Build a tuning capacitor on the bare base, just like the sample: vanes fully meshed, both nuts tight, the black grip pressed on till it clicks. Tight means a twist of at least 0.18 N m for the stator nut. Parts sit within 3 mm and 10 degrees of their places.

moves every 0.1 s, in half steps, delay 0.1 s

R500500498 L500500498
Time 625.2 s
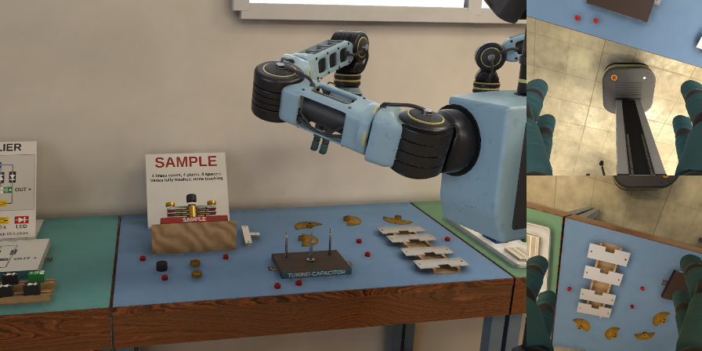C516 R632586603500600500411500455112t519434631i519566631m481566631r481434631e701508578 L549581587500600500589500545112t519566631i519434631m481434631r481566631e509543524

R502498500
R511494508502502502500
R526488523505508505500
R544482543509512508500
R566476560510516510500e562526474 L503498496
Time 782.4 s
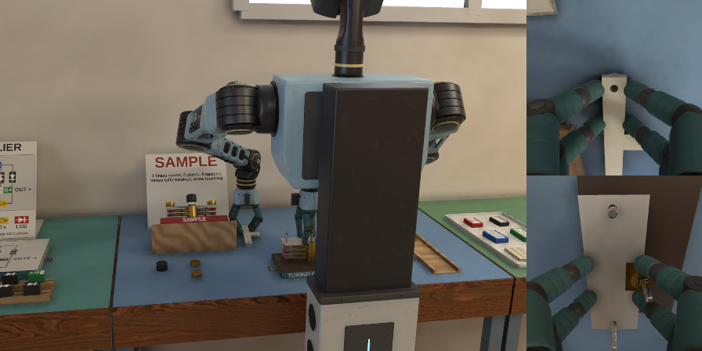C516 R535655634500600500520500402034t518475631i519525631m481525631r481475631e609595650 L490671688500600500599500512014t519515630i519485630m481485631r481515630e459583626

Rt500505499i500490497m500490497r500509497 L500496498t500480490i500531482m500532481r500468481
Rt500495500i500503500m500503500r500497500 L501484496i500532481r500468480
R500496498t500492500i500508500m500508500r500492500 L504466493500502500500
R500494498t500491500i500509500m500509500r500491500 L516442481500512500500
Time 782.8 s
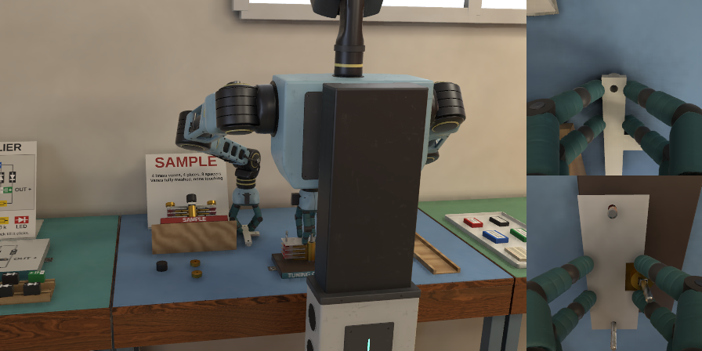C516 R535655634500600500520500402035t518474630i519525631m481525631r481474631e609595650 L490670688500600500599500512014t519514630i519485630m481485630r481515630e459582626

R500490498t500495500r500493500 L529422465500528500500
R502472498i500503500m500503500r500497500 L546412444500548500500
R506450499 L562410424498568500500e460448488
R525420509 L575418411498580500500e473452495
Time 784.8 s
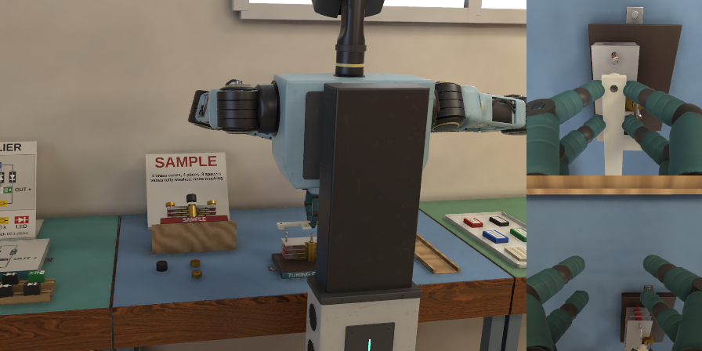C516 R593636659491600498520500402050t518467631i519533631m481533631r481467631e664569625 L541645635500600500520500402014t519514630i519485630m481485630r481514630e467570633

hold
hold
L498498498
hold
R494498497 L494498497
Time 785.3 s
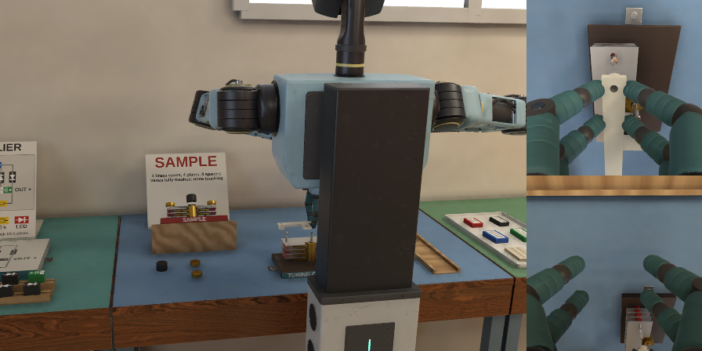C516 R593636659491600498520500402050t518467631i519533631m481533631r481467631e664569625 L541645635500600500520500402014t519514630i519485630m481485630r481514630e467570633

hold
hold
hold
hold
L510500502
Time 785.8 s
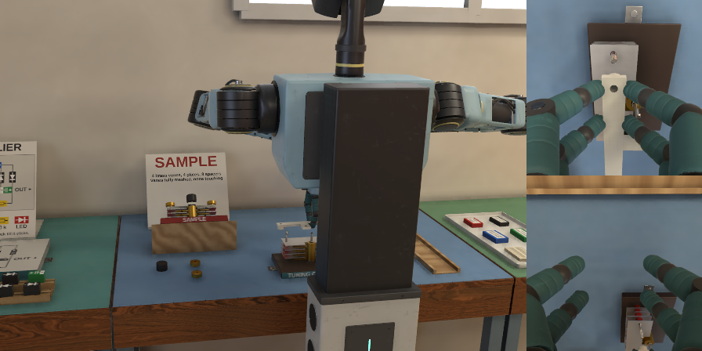C516 R592635659491600498520500402050t518467631i519533631m481533631r481467631e664569625 L541645635500600500520500402014t519514630i519485630m481485630r481514630e466570633

L520502502
L524504503
L520506502
L510506500
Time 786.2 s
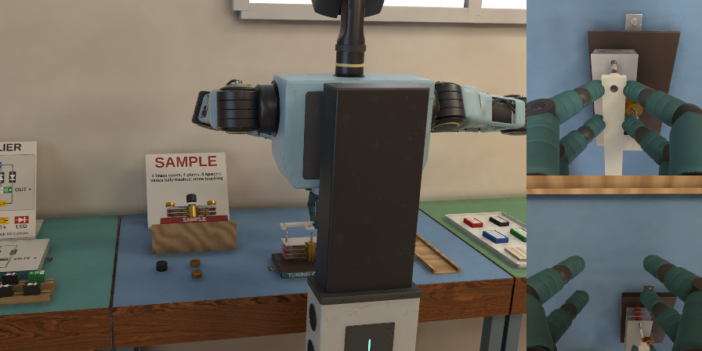C516 R592636659491600498520500402050t518467631i519533631m481533631r481467631e664569625 L543645636500600500520500402014t519514630i519485630m481485630r481514630e469571633

L504508499
L498510498
L498510498
L498508498
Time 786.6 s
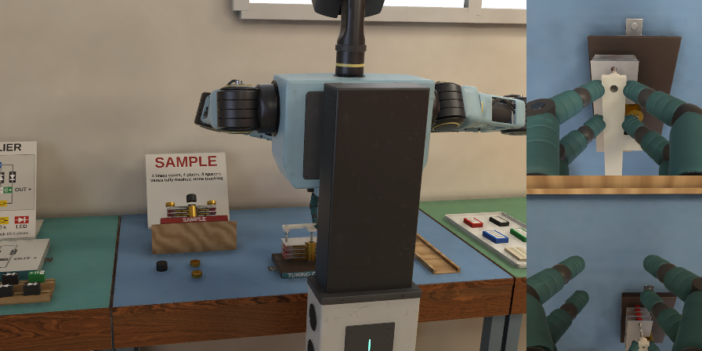C516 R592635659491600498520500402050t518467631i519533631m481533631r481467631e664569625 L544647636500600500520500402014t519514630i519485630m481485630r481514630e470572634

Lt500481491m500533480
hold
hold
hold
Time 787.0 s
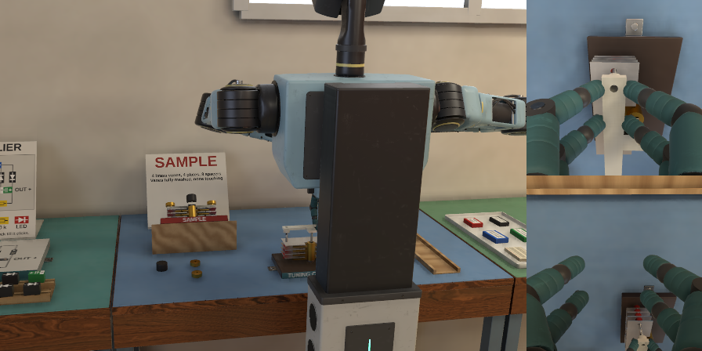C516 R592636659491600498520500402050t518467631i519533631m481533631r481467631e664569625 L545648636500600500520500402014t519514630i519485630m481485630r481514630e471572634

hold
L498506498
L498512498
L498518498
L496520497
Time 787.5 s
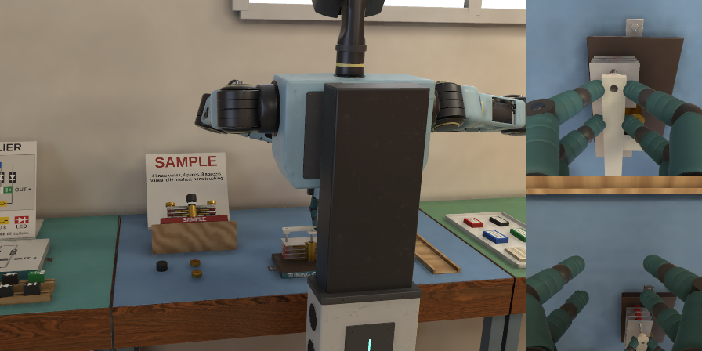C516 R592635659491600498520500402050t518467631i519533631m481533631r481467631e664569625 L545649636500600500520500402014t519514630i519485630m481485630r481514630e471573634

L496518497
L496514497
hold
hold
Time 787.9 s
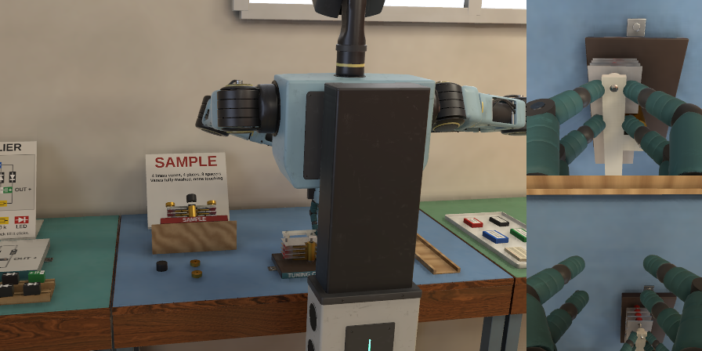C516 R592636659491600498520500402050t518467631i519533631m481533631r481467631e664569625 L545652636500600500520500402014t519514630i519485630m481485630r481514630e471574633

L498502498500502500500
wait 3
L495502495
L493502495
hold
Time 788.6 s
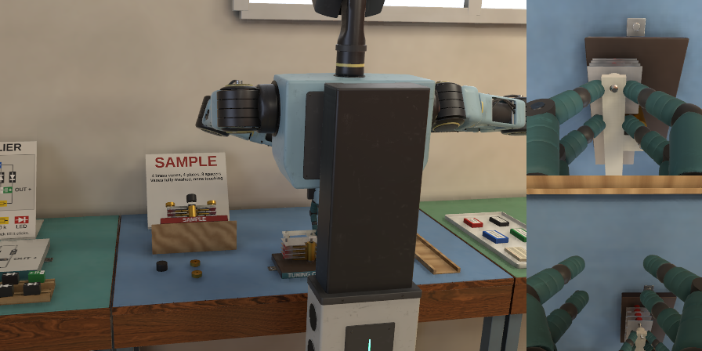C516 R592636659491600498520500402050t518467631i519533631m481533631r481467631e664569625 L545652636500600500519500402014t519514630i519485630m481485630r481515630e471574633

hold
L495502495
L496502497
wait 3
L495502495t500482492i500532480
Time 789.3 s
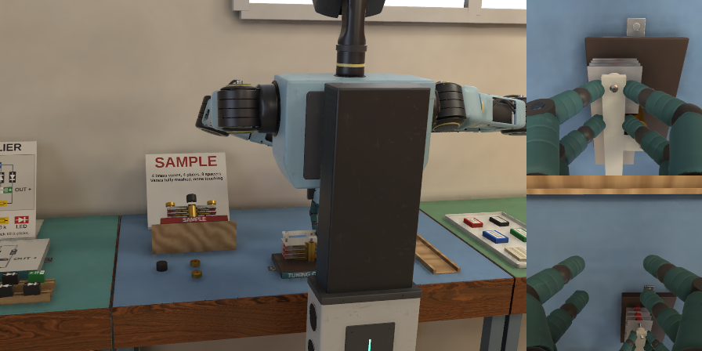C516 R592636659491600498520500402050t518467631i519533631m481533631r481467631e664569625 L545652636500600500519500402014t519514630i519485630m481485630r481515630e471574633

L495502493
L497502495
L498502498
L500502500
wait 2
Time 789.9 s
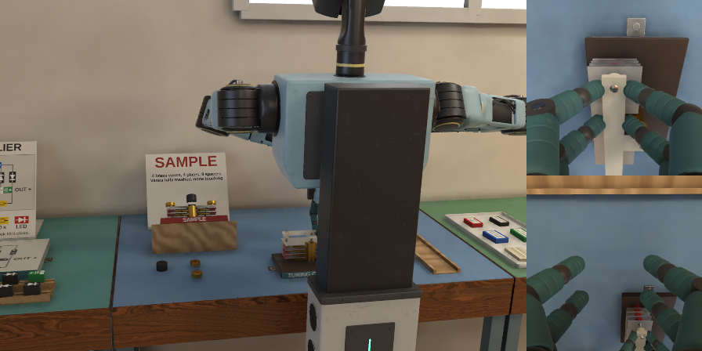C516 R592635659491600498520500402050t518467631i519533631m481533631r481467631e664569625 L545652636500600500519500402013t519514630i519485630m481485630r481515630e471574633

L500502498
L501502496
L501500494
L499498496
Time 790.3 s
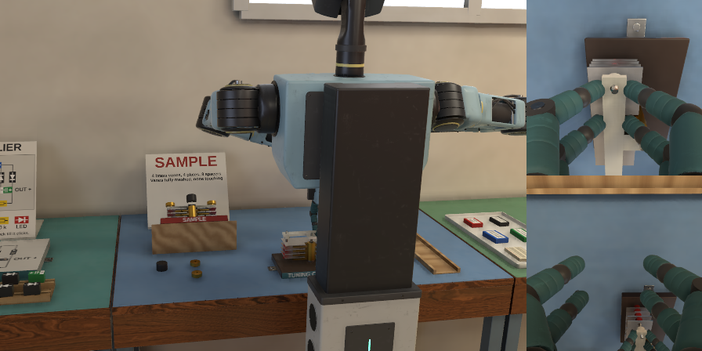C516 R592636659491600498520500402050t518467631i519533631m481533631r481467631e664569625 L545652636500600500519500402014t519515630i519485630m481485630r481515630e472574633

L496498497
L494498499
L492498500
L494500499
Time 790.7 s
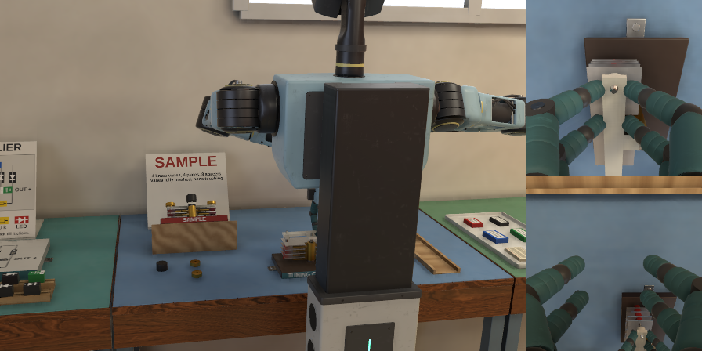C516 R592635659491600498520500402050t518467631i519533631m481533631r481467631e664569625 L545652636500600500519500402014t519515630i519485630m481485630r481515630e471574633

L496500497
hold
hold
hold
L498506498
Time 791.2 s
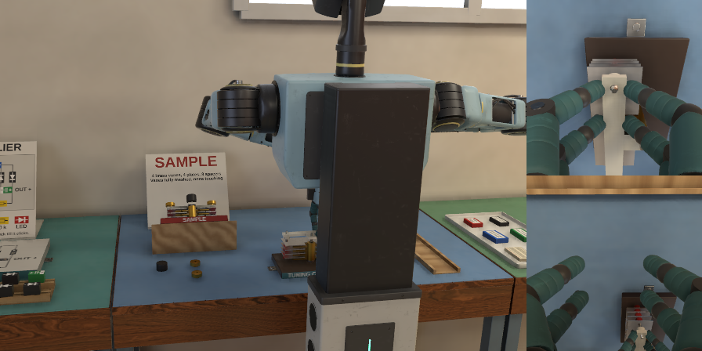C516 R592636659491600498520500402050t518467631i519533631m481533631r481467631e664569625 L545652636500600500519500402014t519515630i519485630m481485630r481515630e471574633

L498510498
L498514498
L496512497
L496508497
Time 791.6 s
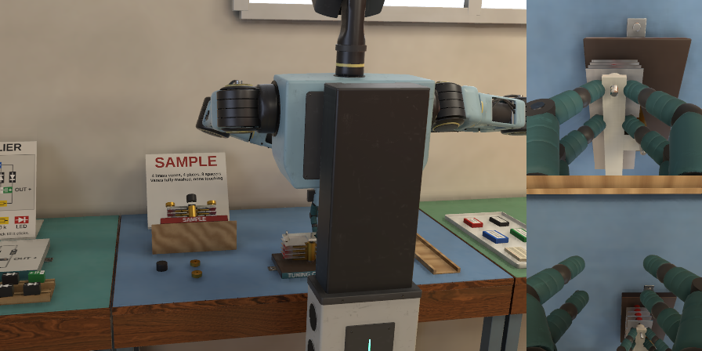C516 R592635659491600498520500402050t518467631i519533631m481533631r481467631e664569625 L545654636500600500519500402014t519515630i519485630m481485630r481515630e472575633

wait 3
Lt500486494i500525486m500526486r500475486
L496498497t500495499i500509497m500509497r500491497
Lt500501500i500499500m500499500r500501500
Lt500503500i500497500m500497500r500503500
L498496498t500505500i500495500m500495500r500505500
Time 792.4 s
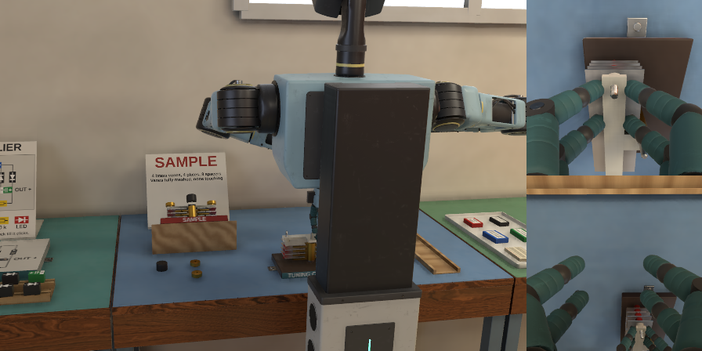C516 R592636659491600498520500402050t518467631i519533631m481533631r481467631e664569625 L545654636500600500519500402016t519516630i519484630m481484631r481516630e472575633

L498490498t500509500i500491500m500491500r500509500
L496472499m500491500
L489454502500494500500m500494500
L467442504500470500500
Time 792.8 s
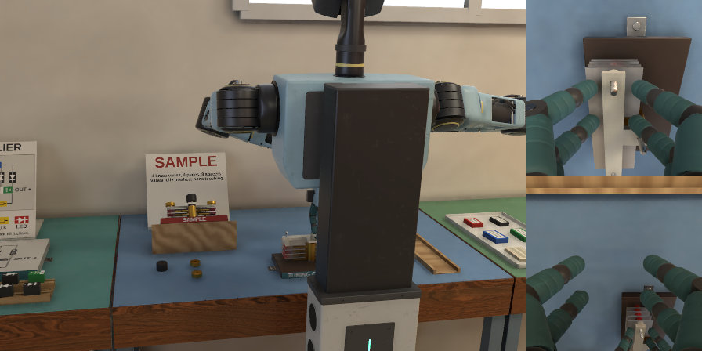C516 R592635659491600498520500402050t518467631i519533631m481533631r481467631e664569625 L544653636500600500519500402031t519524630i519476631m481476631r481523631e471575633

L442442503500440502500
L420454494500410502500t500500501
L409466486497390504500
L405482477497378504500
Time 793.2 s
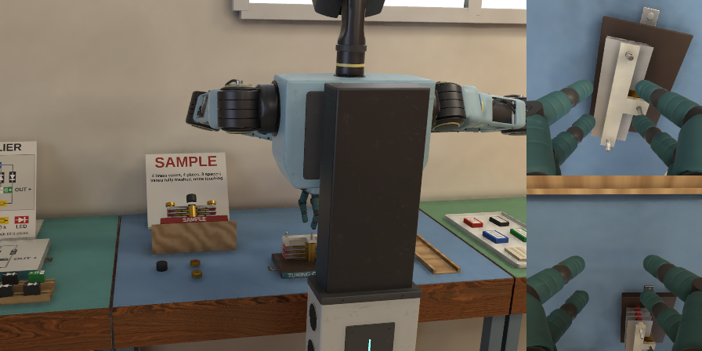C516 R592636659491600498520500402050t518467631i519533631m481533631r481467631e664569625 L537644637500600500543500410036t519526630i519474631m481474631r481526631e463570631

L406492471497372504500
L407502467495372503500
L407506465495372503500
L407512465496372501500
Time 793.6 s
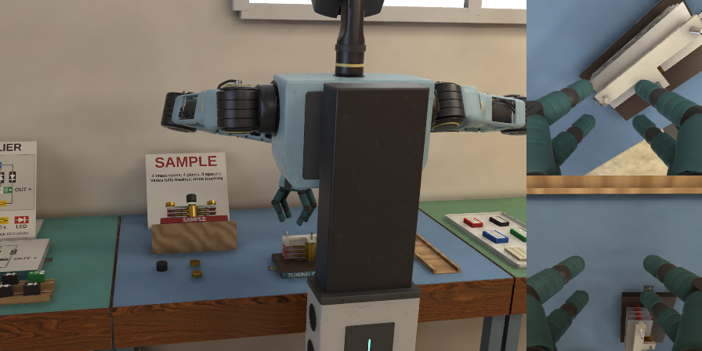C516 R592635659491600498520500402050t518467631i519533631m481533631r481467631e664569625 L522642633500600498590500457036t519526631i519474631m481474631r481526631e448571623

L409516466496372501500e419504415
L409520468496372501500
L409522468496372501500
L407526467496374499500
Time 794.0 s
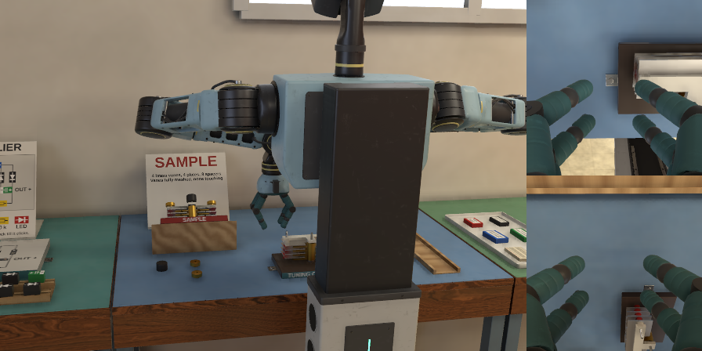C516 R592635659491600498520500402050t518467631i519533631m481533631r481467631e664569625 L508644628502600496596499527036t519526631i519474631m481474631r481526631e435572609

L405528467496374499500
L401532466496374497500
L399536466498374498500
L398542462498374498500
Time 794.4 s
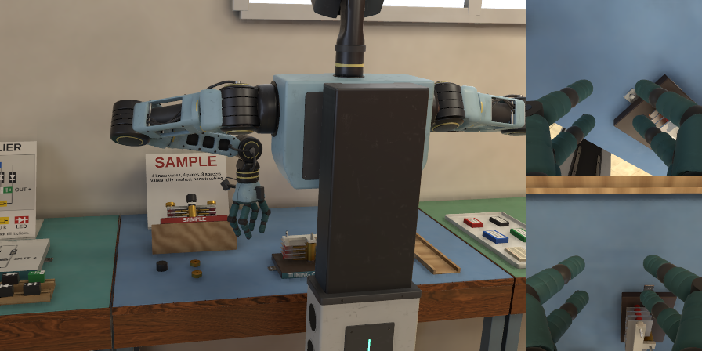C516 R592635659491600498520500402050t518467631i519533631m481533631r481467631e664569625 L493648623506600497555499583036t519526631i519474631m481474631r481526631e425572590

L396546457498374500500
L397548451498382500500
L404550449500394500500
L425546448500424500500
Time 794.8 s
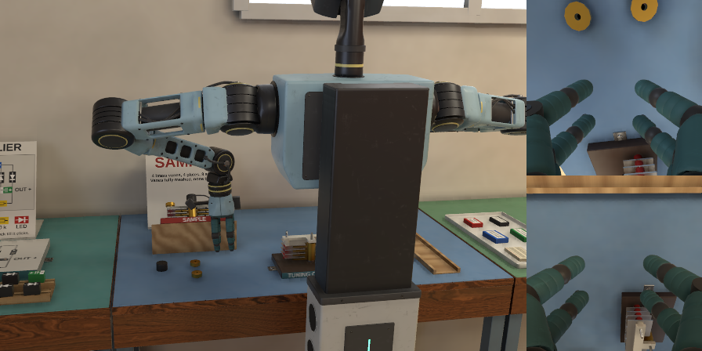C516 R592635659491600498520500402050t518467631i519533631m481533631r481467631e664569625 L476656617508600501489500599036t519526631i519474631m481474631r481526631e421568570

L446540453500456500500
L470524468
L485512483500494500500
L495504493
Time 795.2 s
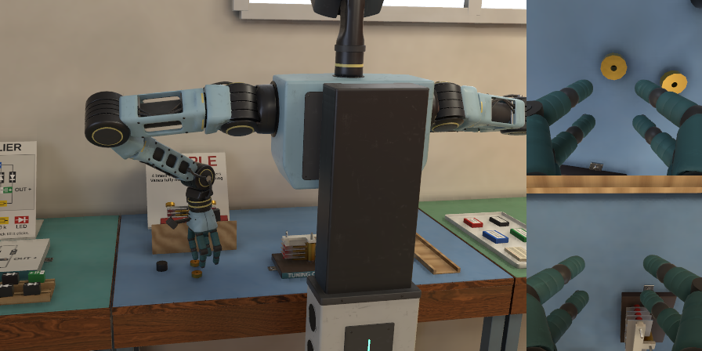C516 R592635659491600498520500402050t518467631i519533631m481533631r481467631e664569625 L466662610508600504456500590036t519526631i519474631m481474631r481526631e421564559

hold
hold
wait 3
L504500501
hold
